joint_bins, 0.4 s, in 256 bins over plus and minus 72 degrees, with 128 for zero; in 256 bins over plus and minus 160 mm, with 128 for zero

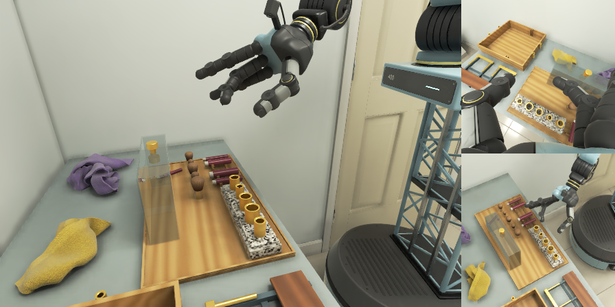R joints -26 24 2 128 163 29 -84, 683 371 307, 65 51 -56, 64 -77 5, 71, tips 0 -56 176, 30 125 157, 0 38 178, -30 125 157. Torso joints 573. Base. Camera 697 876 417, 2 -92 -40, -100 -1 -4

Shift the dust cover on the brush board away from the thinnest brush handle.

103 134 98 123 128 128 146 77 128 137 128 128 128 128 128 123 128 128 128 128 129 128 128 128
